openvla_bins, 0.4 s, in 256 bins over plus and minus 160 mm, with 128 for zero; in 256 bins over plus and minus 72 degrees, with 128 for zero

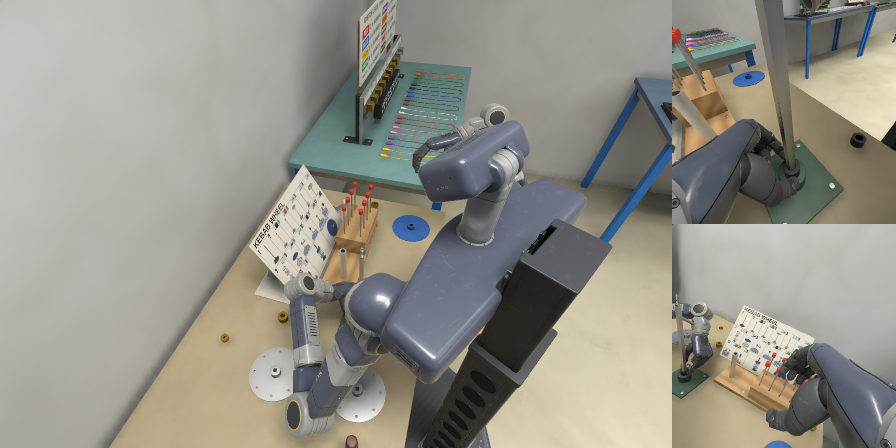R 283 -160 1095, -28 85 45, -95 -31 -1, 50, tips 15 14 124, 21 80 125, 4 79 126, -12 80 122, -28 82 109. L 69 267 1102, 44 79 41, -55 61 -58, 16, tips 16 -24 124, 15 -67 126, 7 -44 65, -11 -42 58, -22 -41 53. Base. Camera 1753, -4 -71 -71

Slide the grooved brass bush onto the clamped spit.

128 128 128 128 128 128 132 128 128 128 128 128 128 128 128 128 128 128 128 128 128 128 84 128 99 128 125 125 93 127 136 128 128 118 128 127 129 135 128 129 132 129 129 131 128 128 128
